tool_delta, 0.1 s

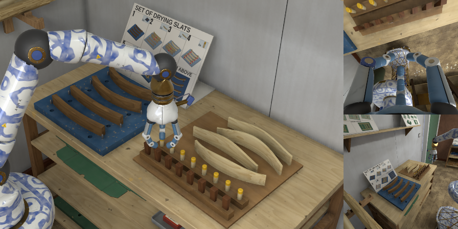R -12 990 1184, 0 100 0, 1 0 -100, 30, tips 0 -23 147, 20 12 146, -20 11 146. Base. Camera 1240, 1 60 80, 100 -2 0

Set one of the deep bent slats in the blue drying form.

R506491500501500519501t500500500i500500500m500500500
